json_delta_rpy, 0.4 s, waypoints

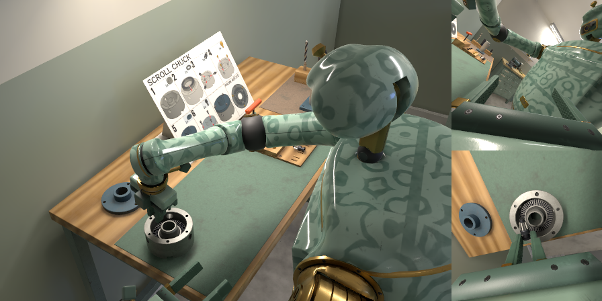R 526 -52 107, 15 -11 -98, -94 28 -18, 17. L 300 109 175, -41 -89 21, -75 46 47, 110. Base. Camera 51 568 897, 32 -72 -62, -92 -39 -2

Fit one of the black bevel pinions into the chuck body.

{"right": {"position": {"x": 37.7, "y": 68.4, "z": -22.3}, "rotation": {"roll": 2.7, "pitch": -3.2, "yaw": -14.6}, "grip": 0.00}, "left": {"position": {"x": 0.1, "y": 0.0, "z": 0.1}}, "base": {"forward": 0.0, "left": -0.1, "turn_left": 0.0}}
